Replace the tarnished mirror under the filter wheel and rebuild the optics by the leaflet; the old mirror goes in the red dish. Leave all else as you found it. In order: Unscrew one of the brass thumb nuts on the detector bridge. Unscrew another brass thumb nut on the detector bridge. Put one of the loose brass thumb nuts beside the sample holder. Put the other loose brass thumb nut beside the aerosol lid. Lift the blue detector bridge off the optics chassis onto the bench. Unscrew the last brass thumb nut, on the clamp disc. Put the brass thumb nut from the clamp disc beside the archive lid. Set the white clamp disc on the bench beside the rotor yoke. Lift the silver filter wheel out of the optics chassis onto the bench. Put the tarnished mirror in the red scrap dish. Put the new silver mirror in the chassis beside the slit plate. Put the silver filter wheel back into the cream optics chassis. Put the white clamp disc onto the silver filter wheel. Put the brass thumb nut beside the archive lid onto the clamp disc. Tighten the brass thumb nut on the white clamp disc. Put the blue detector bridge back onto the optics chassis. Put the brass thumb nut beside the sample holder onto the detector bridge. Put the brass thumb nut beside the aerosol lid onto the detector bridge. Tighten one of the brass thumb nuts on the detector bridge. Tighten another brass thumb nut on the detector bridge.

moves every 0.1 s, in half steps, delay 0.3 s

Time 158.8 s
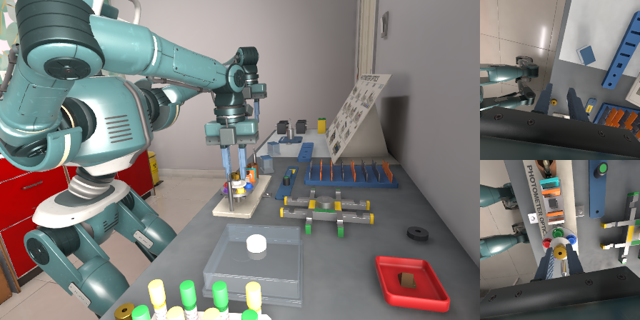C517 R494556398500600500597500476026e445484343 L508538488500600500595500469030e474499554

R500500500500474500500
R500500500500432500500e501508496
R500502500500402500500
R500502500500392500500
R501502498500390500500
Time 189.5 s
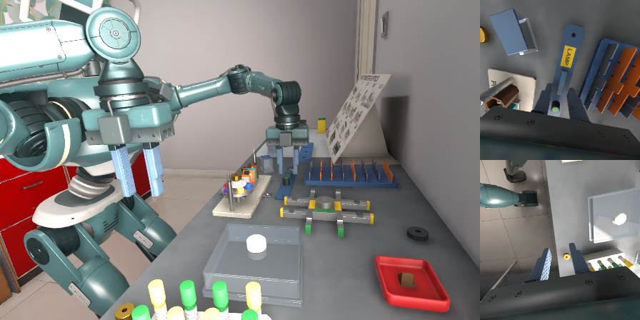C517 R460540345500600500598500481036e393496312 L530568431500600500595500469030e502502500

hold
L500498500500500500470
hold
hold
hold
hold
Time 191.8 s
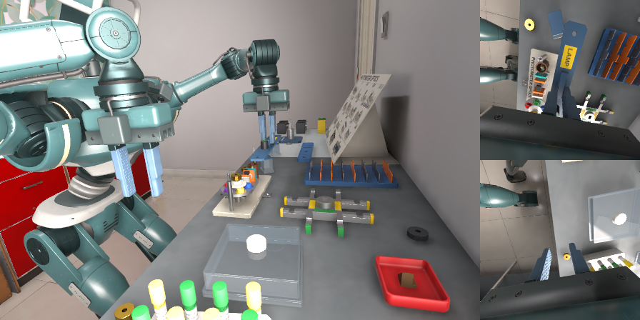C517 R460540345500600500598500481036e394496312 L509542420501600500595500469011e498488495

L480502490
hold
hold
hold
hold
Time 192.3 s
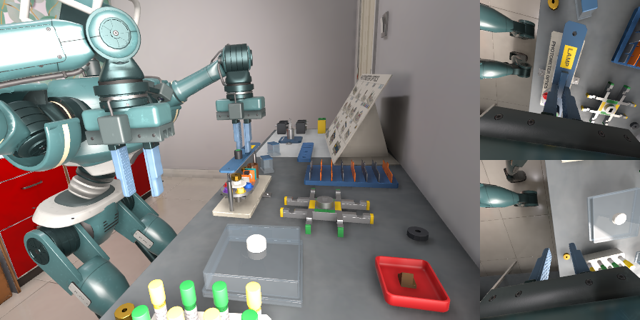C517 R460540345500600500598500481036e394496312 L499544415500600500595500469011e497486490

L503506499
L503510499
L502512501
L500512500
L500514500
L500518500
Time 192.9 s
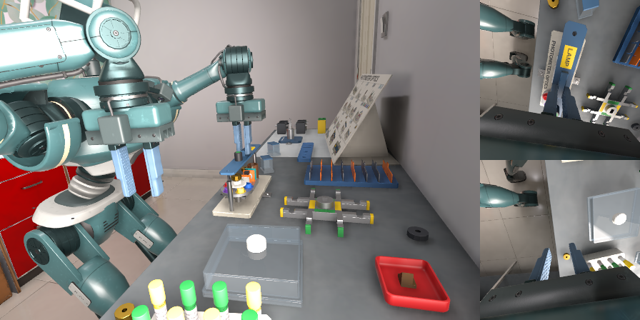C517 R460540345500600500598500481036e394496312 L499546415500600500595500469011e497487490

L500518500
L500516500
hold
L500504500
hold
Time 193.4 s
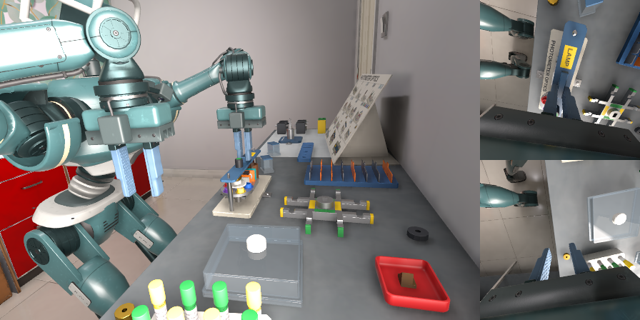C517 R460540345500600500598500481036e394496312 L499550415500600500595500469011e498489490

hold
L500502500
L500502500500500500519
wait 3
L500498500
hold
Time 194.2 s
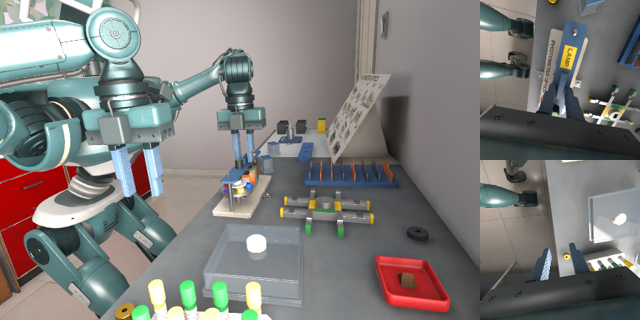C517 R460540345500600500598500481036e393496312 L499550415500600500595500469030e498489490

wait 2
R498504488500478500500 L500486500
R496508477501452498500 L501470503500498500506
R495512465501428498500 L500458511500492500500
R493514458498412499500e476520495 L500456526500484500500
R493516454498404499500e476516497 L501474552500464500500
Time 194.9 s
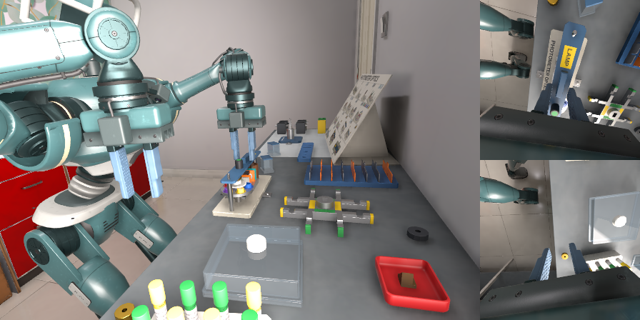C517 R459541342501600500600499504036e392498312 L499546415500600500595500470034e498488490

R493516454498402499500 L500500575500444500500
R493516458498404499500 L500516591502432501500
R493518463498404499500 L501518600502426501500e481494594
R494520467498402499500 L501520600500422500500e474496595
R495524470498406499500 L500524597500420500500e471502592
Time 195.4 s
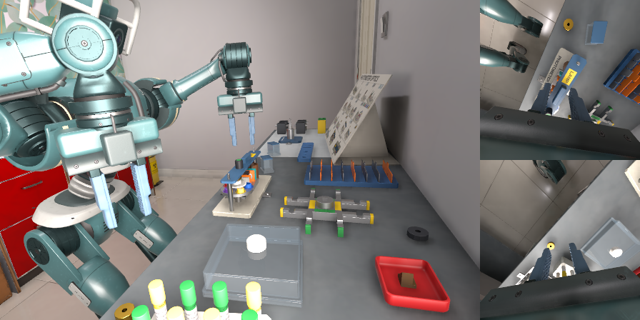C517 R458545331501600500568499574036e386503311 L499543430500600500600500507036e496484506

R494532472498426499500 L499534582502432501500
R495544470500448500500 L500546565502448501500
R497558475500474500500 L501560546502470501500
R497566480500492500500 L501568530
R498556488 L500558515
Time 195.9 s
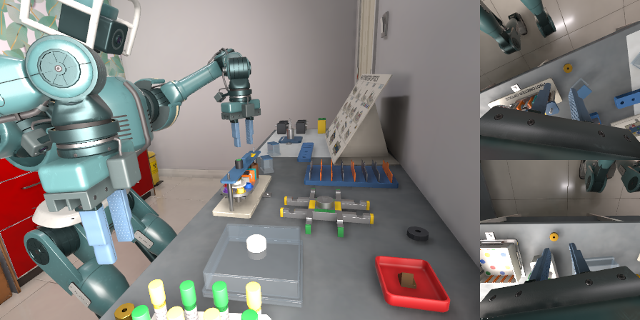C517 R456554322501600500499500600036e382508310 L500553455500600500574500567036e490486527

R500540496 L500542506
R500520500 L499520502
L500506500
L501500498
hold
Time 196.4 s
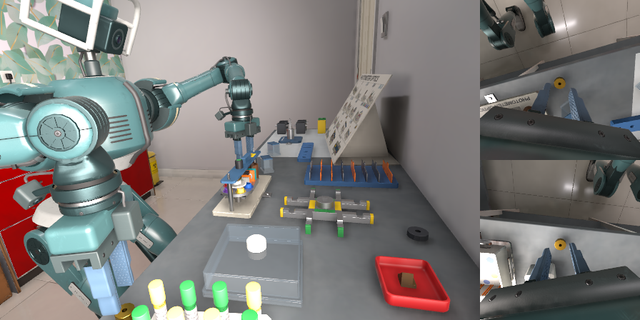C517 R455565320500600500498500600036e381511310 L500564458500600500573500569036e491492530

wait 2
R502508501500498500500 L497508501
R502518501 L497518501
R502526501 L497526503
R502530501 L497530503498502499500e503506499
R500526500 L497526501
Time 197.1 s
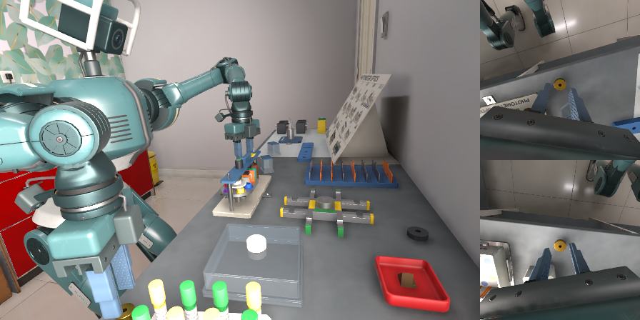C517 R455567320500600500497500600036e381511310 L500566458500600500573500568036e491493530

R500518500 L500518500500500500500
R500510500 L500510500
hold
hold
R500500500500498500464 L500500500500500500464
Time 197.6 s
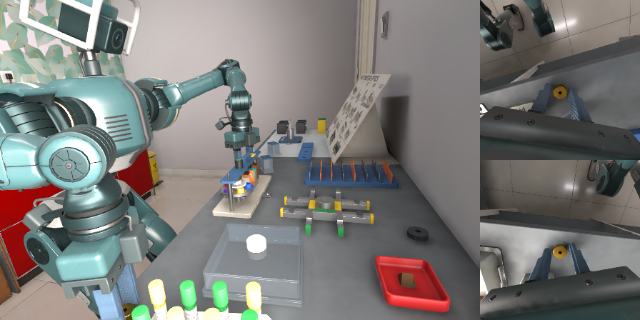C517 R456573320500600500497500600036e381512310 L499571458500600500573500568036e492495529

hold
hold
hold
hold
hold
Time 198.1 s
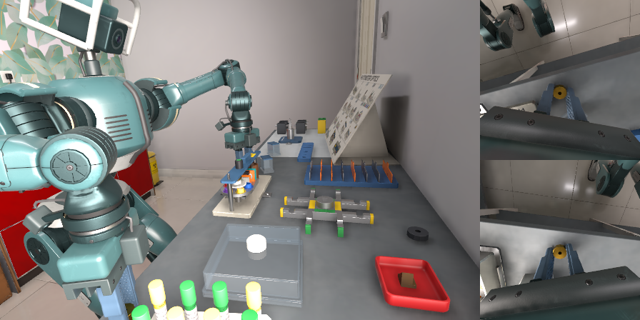C517 R456573320500600500497500600024e381512310 L499571458500600500573500568024e492495529

R500484500 L500486500
R499466502 L500468500
R499442502 L500444500
R501424503 L501426496
R508414516e514472502 L505416487
R514420529499496502500 L508420480500494500500
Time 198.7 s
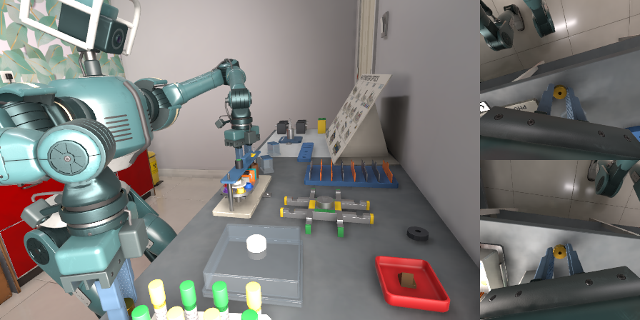C517 R456568321501600500496500600024e381511310 L499567458500600500573500568024e491492531

R516442535497468501500 L509440478500464500500e494464478
R517464537499436502500 L509460478502430501500e495462474
R518480540500414500500 L507474477502410501500e498468473
R525486545500404500500 L510478476500404500500e498472473
R528492554500400500500 L510482474500402500500e496472473
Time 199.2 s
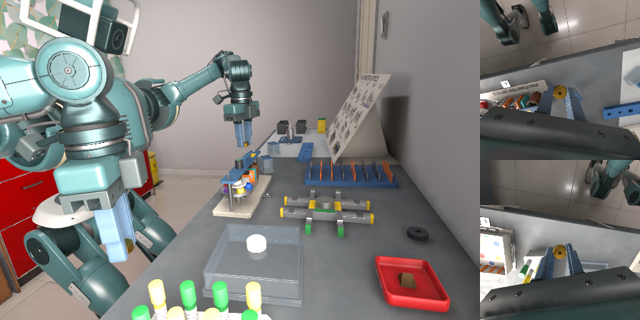C517 R459549327500600499481501598024e387504310 L501548454500600500560500580024e489483527

R533492563500398500500 L511482472500402500500e496470468
R533492567500398500500 L510484470500402500500e495468465
R533492567500400500500 L511484468500400500500
R534492565500400500500 L511486468500400500500
R534492565500400500500 L513488468501404498500
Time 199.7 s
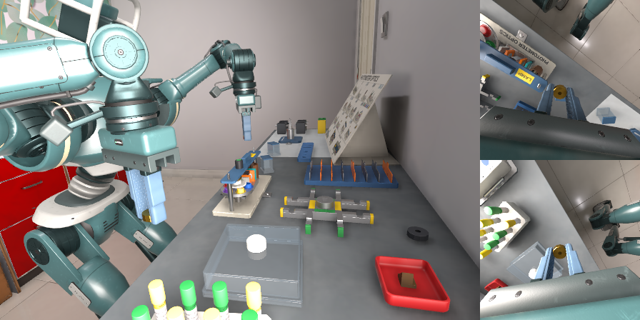C517 R467546343500600499407500538024e399498312 L503542446500600500467500594024e488475519

R535492568500398500500e560482522 L511490472501418498500
R534492565500398500500e559482526 L507492477500438500500
R534492565500398500500e560484528 L503494488500466500500
R534492565500400500500e560490528 L501498496
R535492568500398500500e562492534 L502500501500498500500
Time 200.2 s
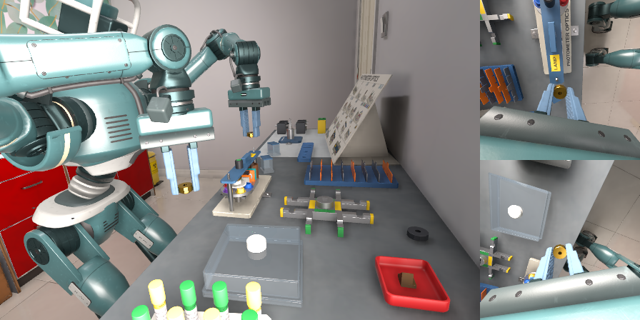C517 R476544359500600499410500456024e416493317 L506539439501600500412501548024e486469509

R534492565500398500500e559496535
R534492565500400500500e559502537
R533492563500404500500e555500540
R527496552500422500500e544500535
R518496535501446498500e529500525
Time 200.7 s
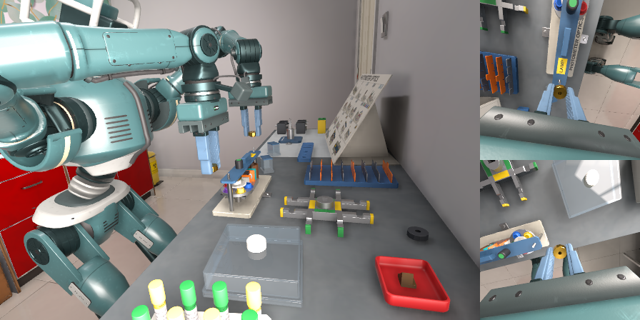C517 R486541378500600499492499400024e432491327 L506539438500600500408500538024e486469508

R510498519501470498500
hold
hold
hold
hold
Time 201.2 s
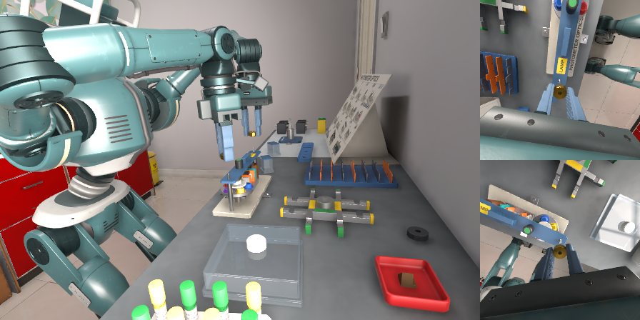C517 R491541387501600500534499406024e439492332 L506539438500600500408500539024e486469508

R499500497499490502500 L500502500500488500500
R499504497499480502500 L500504500500476500500
R498508499500476500500 L500504500500470500500
R498510499500476500500 L500506500500472500500
R498520499 L500518500500480500500
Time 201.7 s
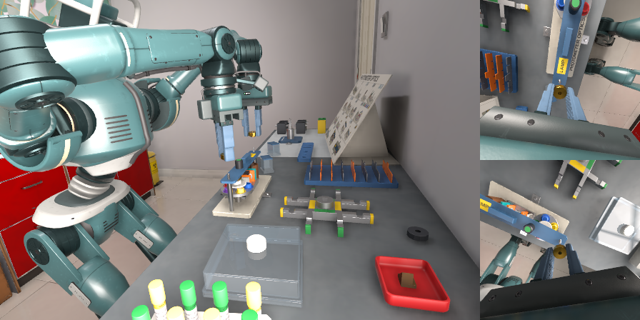C517 R490541386500600499543500410024e439492332 L506539438500600500404500528024e485468508

R500530500 L500530500500490500500
R500528500 L500532500500496500500
R500518500 L500524500e503502493
R500514500 L498518499
R501514498 L498516499
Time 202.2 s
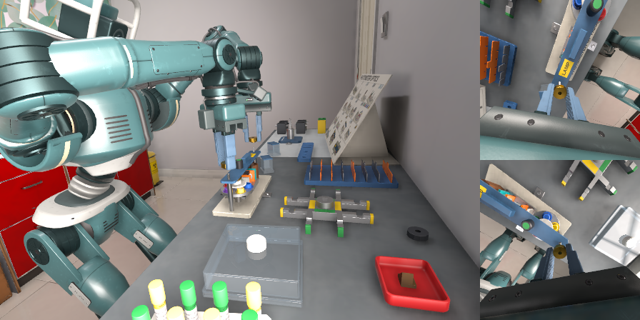C517 R490546386500600499550500414024e440495331 L507544438500600500401500515024e486469507

R501514498 L500516500
R498514499500498500500 L499518502
R498510499
R498504499500500500500
hold
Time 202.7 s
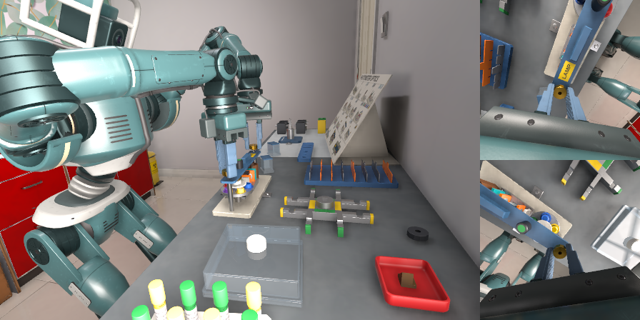C517 R490551386500600500551500414024e440497330 L507549438501600500401501515024e487470506

hold
R498502499500544500500e497490501 L499504502501544503500
R498502499500588500500 L499504502501588503500
R498502499502608501500 L499504502500608500500
R498502499502612501500e497484503 L499504502500610500500
R498502499501612503500 L499504502499610502500
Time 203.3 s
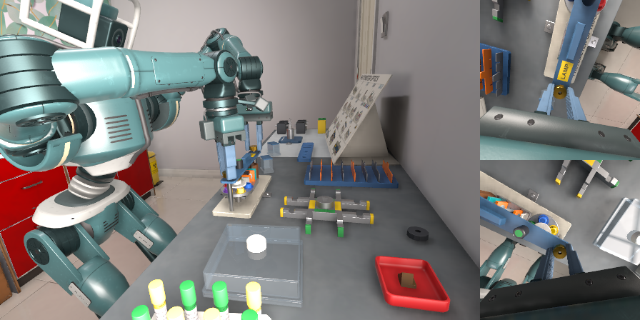C517 R490551386501600500523500403024e440496331 L506549438500600500410500544024e489472507

R500502500501610503500 L500504500499610502500
R499502502502610501500 L500504500500610500500
R500502500500610500500e496482505 L500504500500610500500e510522506
R500502500500610500500 L500504500499612502500
R500502500502610501500 L500504500499612502500
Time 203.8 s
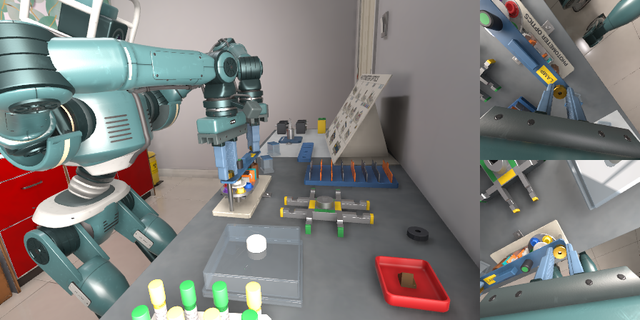C517 R490551386500600500431500428024e439492331 L506549438500600500488500599024e493479510

R502502501502610501500e497482507 L500504500499610502500
R502502501500610500500 L500504500499610502500
R502502501500610500500 L500504500499610502500e507518505
R502502501500608500500 L500504500499610502500
R503502499500608500500 L500504500499610502500
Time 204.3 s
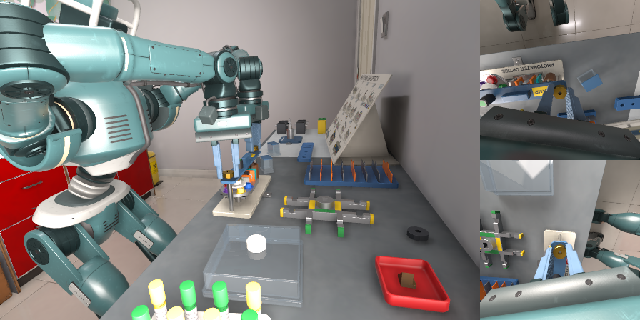C517 R490551386500600500402500520024e438487333 L506549438500600500577500564024e495486512

R503502499500608500500e496478509 L500504500499610502500
R503502499500610500500 L498504499499610502500
R503500499500610500500 L498502499499610502500
R501500498500608500500e496476511 L498502499499610502500e504516501
R501500498500608500500 L498500499499610502500
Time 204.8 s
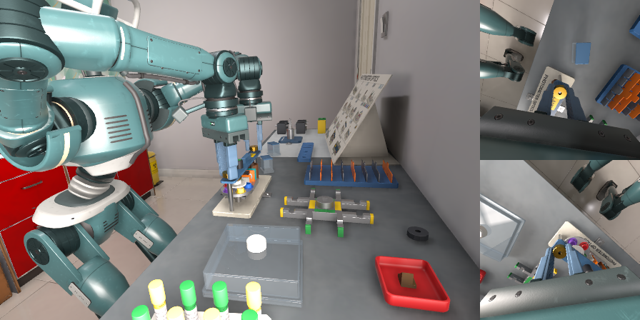C517 R491551386500600500473500596024e437482335 L507549438501600500592499461024e497490512

R501498498500610500500 L498500499499610502500
R501498498500610500500e492474514 L498500499499612502500
R501498498500608500500 L498498499501612503500
R501496498500608500500 L498498499501610503500e503508499
R499496497500610500500 L498496499499610502500
